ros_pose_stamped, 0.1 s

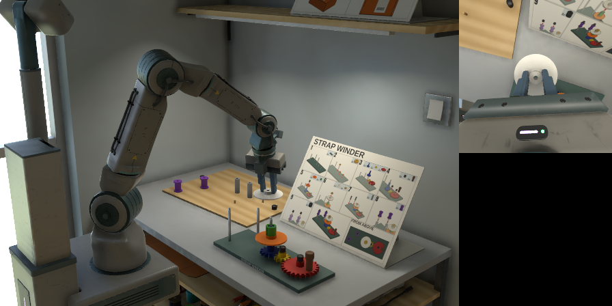R 516 -96 163, 22 10 -97, 41 -91 0, 25. Base. Camera -577 -1307 793, 59 75 -30, 79 -62 -1
pose: {position: {x: 0.5164, y: -0.0964, z: 0.1633}, orientation: {x: -0.971, y: -0.206, z: -0.120, w: 0.025}}
gripper: {position: 0.0250}
base: {forward: 0.0000, left: 0.0000, turn_left: 0.000}

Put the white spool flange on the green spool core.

pose: {position: {x: 0.4769, y: -0.1462, z: 0.1692}, orientation: {x: -0.969, y: -0.215, z: -0.120, w: 0.026}}
gripper: {position: 0.0202}
